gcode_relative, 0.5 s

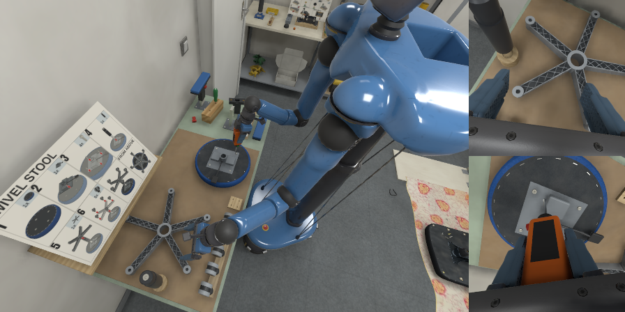R 389 -51 255, 18 11 -98, -48 87 0, 46. L 470 513 260, 63 13 -76, 21 -98 0, 94. Base. Camera 310 678 1129, 7 -57 -82, -97 -22 7

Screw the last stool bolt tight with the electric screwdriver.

T1 G91 G1 X-1.1 Y-18.7 Z-9.0 A-0.2 B0.0 C-3.5 S36.4
